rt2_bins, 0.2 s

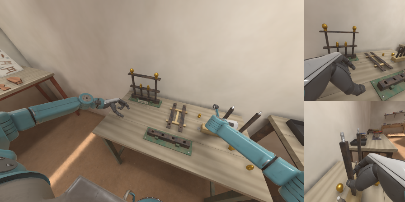R 652 -250 144, 73 1 -68, 1 -100 0, 10, tips 16 29 124, 16 63 126, 6 43 74. L 485 344 178, 0 -71 -71, -100 0 0, 36, tips 15 -11 124, 15 -82 125, 6 -43 75. Base. Head 21 42. Camera 137 30 657, 70 26 -67, 35 -94 0

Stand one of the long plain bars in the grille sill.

0 128 128 128 128 128 128 244 127 130 128 128 126 128 128 128 128 128 128 128 128 128 128 160 128 128 128 128 128 128 128 128 128 128 128 128 128 128
